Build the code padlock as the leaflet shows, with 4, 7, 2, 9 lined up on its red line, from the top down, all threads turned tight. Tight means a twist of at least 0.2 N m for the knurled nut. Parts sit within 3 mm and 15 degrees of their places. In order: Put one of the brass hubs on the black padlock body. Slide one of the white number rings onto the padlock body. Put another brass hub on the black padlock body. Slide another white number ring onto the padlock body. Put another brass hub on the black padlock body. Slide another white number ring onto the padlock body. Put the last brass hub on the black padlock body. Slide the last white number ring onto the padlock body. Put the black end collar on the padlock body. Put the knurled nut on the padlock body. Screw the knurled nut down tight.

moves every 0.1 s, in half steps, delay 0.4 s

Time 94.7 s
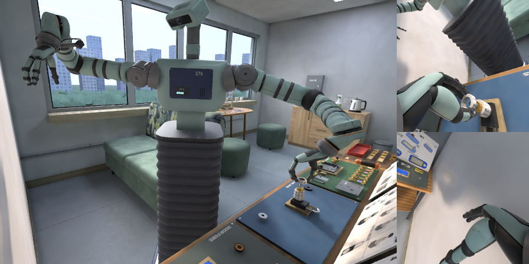C515 R380502408500600500497500400080t513490603i518589604m503590605e355484496 L588576404501600500597500476025t513481604i520444605m505443605e618515465

L502510502498498500500
L502506502
L500500502
hold
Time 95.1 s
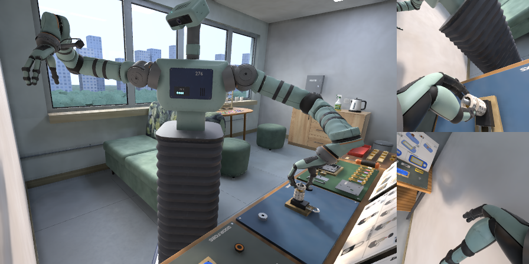C515 R380502408500600500497500400080t513490603i518589604m503590605e355484496 L588581404501600501597500476025t513481604i520444605m505443605e618517464

hold
hold
Lt500492498i499504499m500504499
Lt500501500i500501500m500501500
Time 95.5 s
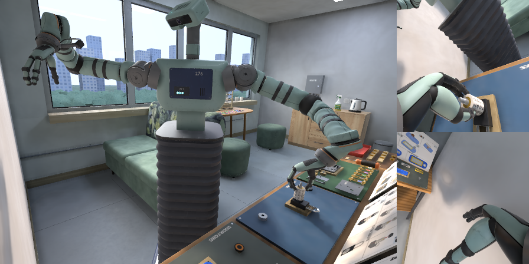C515 R380502408500600500497500400080t513490603i518589604m503590605e355484496 L588583404501600500597499477025t513481604i520444605m505443605e617518465

L500496502i500499500m500499500
Lt500501500i500498500m500498500
Lt500501500i500497500m500497500
Lt500502500i500497500m500497500
Lt500508500i500491500m500491500
Lt500507500i500491500
Lt500505500
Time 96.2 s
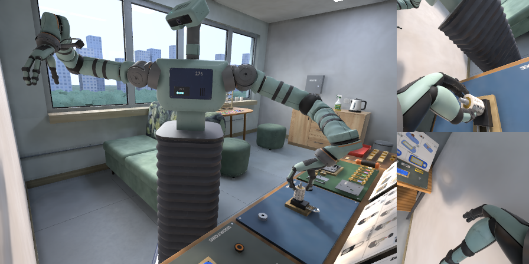C515 R380502408500600500497500400080t513490603i518589604m503590605e355484496 L588582404501600500597499477029t513483604i520442605m505441605e617518465

hold
hold
hold
hold
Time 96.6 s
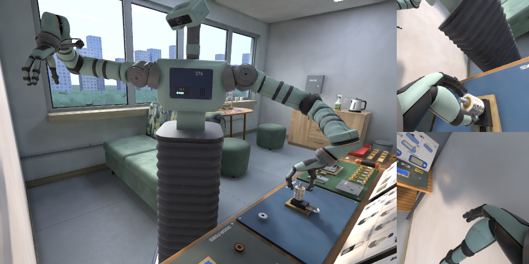C515 R380502408500600500497500400080t513490603i518589604m503590605e355484496 L588582404501600500597499477043t513489605i520433605m505433606e617518465

hold
L502496502
L502494502
L500486502
L500472502
L501454504500498500500
L503434507500494500500
L518440525500490502500
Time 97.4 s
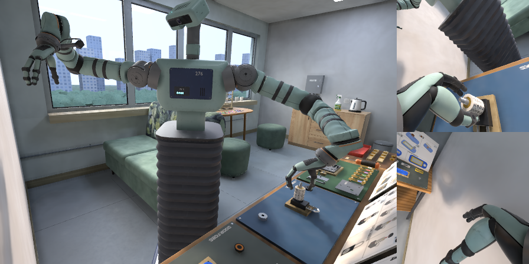C515 R380502408500600500497500400080t513490603i518589604m503590605e355484496 L588582404501600500597499477046t513490605i520432605m505432606e617518465

L545470556500490502500
L562504575502490500500
L564532578502488500500
L561550573500488500500
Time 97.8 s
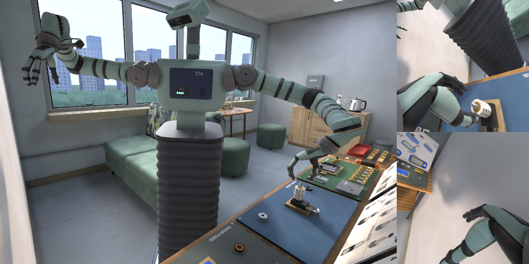C515 R380502408500600500497500400080t513490603i518589604m503590605e355484496 L589571405501600499598499480046t513490605i520432605m505432606e620512467

L557558569500490500500
L552558564502492500500
L545554556500492500500
L533544542500492498500
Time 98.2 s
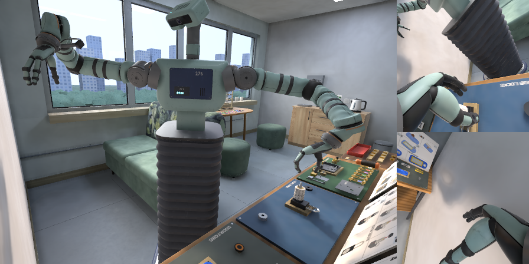C515 R380502409500600500497500400080t513490603i518589604m503590605e355484496 L602574421500600500599500489046t513490605i520432605m505432606e624503480

L520534526e499510506
L508520512e498510502
L501506504e497508504
hold
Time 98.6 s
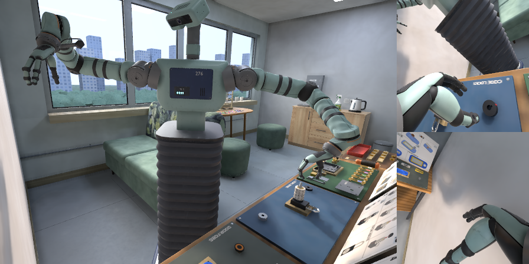C515 R380502409500600500497500400080t513490603i518589604m503590605e355484496 L613588434500600500600500497046t513490605i520432605m505432606e624507491

hold
L500498500
hold
hold
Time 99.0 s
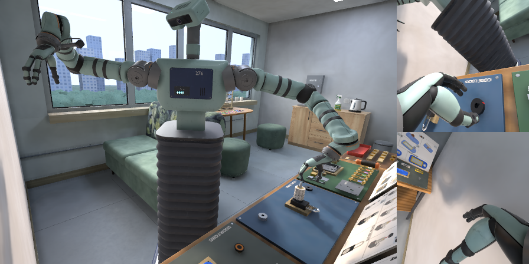C515 R380502409500600500497500400080t513490603i518589604m503590605e355484496 L615591436500600500600500497046t513490605i520432605m505432606e624508491

hold
hold
L498496500
hold
hold
L500498500
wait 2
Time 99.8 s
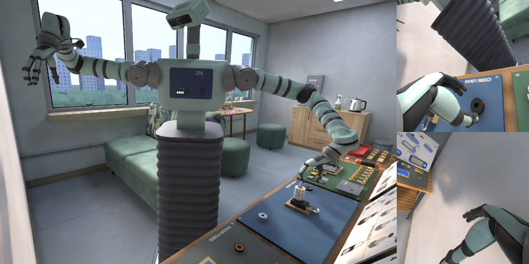C515 R380502409500600500497500400080t513490603i518589604m503590605e355484496 L614591436501600500600499497046t513490605i520432605m505432606e624508491

Le496522511
Le488550524
L500498502e479568529
Le471574526
Le466574519
Le464572510
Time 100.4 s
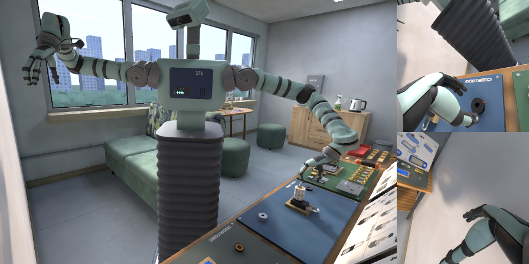C515 R380502409500600500497500400080t513490603i518589604m503590605e355484496 L614591435501600500600499497046t513490605i520432605m505432606e624510492

Le471552503
hold
hold
hold
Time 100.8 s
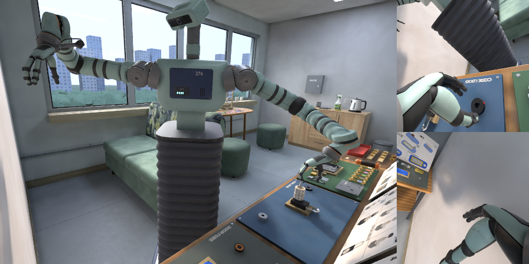C515 R380502409500600500497500400080t513490603i518589604m503590605e355484496 L614591436500600500600500497046t513490605i520432605m505432606e618525497

hold
L500508500500496500500
L500518500500492500500
L500522500
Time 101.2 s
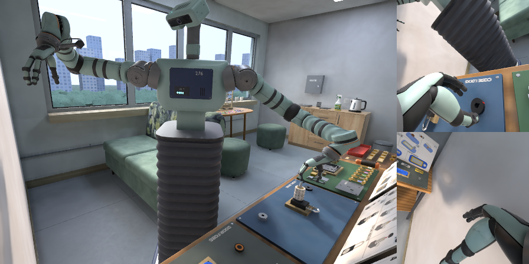C515 R380502409500600500497500400080t513490603i518589604m503590605e355484496 L614591436501600500600499497046t513490605i520432605m505432606e614532498

L500522502
L500520502
L500516500
L500508500
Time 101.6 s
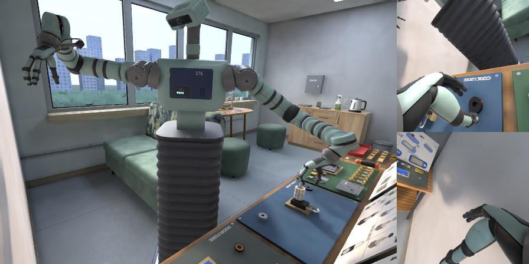C515 R380502409500600500497500400080t513490603i518589604m503590605e355484496 L614594436501600500600499500046t513490605i520432605m505432606e613533498

hold
hold
Lt500496500i500503500m500503500
Lt500494500i500505500m500505500
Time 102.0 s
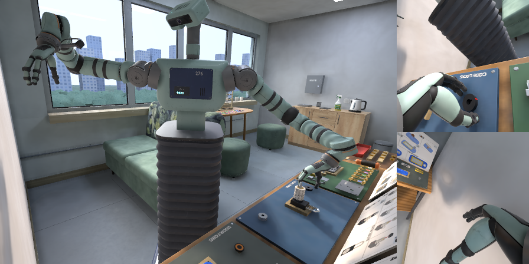C515 R380502409500600500497500400080t513490603i518589604m503590605e355484496 L614599436500600500600500501046t513490605i520432605m505432606e612536497

Li500505500m500505500
Lt500495500i500505500m500505500
Lt500496500i500505500m500505500
Lt500496500i500505500m500506500
Lt500496500i500505500m500506500
Lt500496500i500505500m500506500
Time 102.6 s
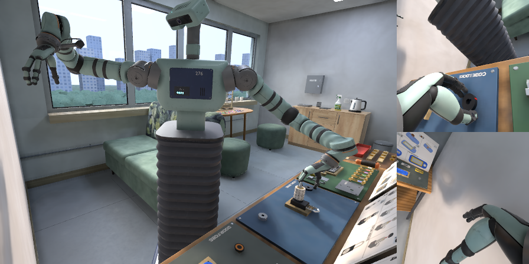C515 R380502409500600500497500400080t513490603i518589604m503590605e355484496 L614599436501600500600499500035t513485605i520437605m505437606e612536497

Lt500499500i500501500m500501500
Lt500494499i499502500m500502499
Lt501489498i499504499m500504498
Lt501485496i499507498m500506497
